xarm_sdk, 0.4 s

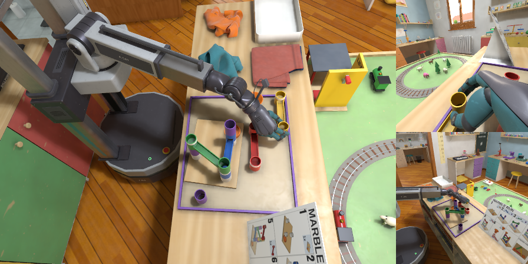R 785 -359 817, 67 12 -73, 18 -98 0, 42, tips 15 18 122, 23 76 123, 6 75 123, -9 31 78, -18 32 70. Base. Camera 607 -832 1662, -13 48 -87, 99 3 -14
arm.set_servo_cartesian([784.6, -359.3, 816.6, -179.8, -42.8, 10.1])
arm.set_gripper_position(380)
arm.move_thumb(15.5, 18.5, 122.0)
arm.move_index(23.5, 75.5, 123.0)
arm.move_middle(6.4, 74.6, 123.3)
arm.move_ring(-8.9, 31.5, 78.3)
arm.move_little(-17.8, 31.8, 69.7)
base.move(0.0, 0.0, 0.0)

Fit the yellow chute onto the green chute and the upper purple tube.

arm.set_gripper_position(177)
arm.move_thumb(15.5, 24.8, 120.5)
arm.move_index(23.7, 68.4, 122.3)
arm.move_middle(6.5, 67.1, 121.9)
arm.move_ring(-9.0, 31.2, 77.4)
arm.move_little(-17.5, 32.1, 70.6)
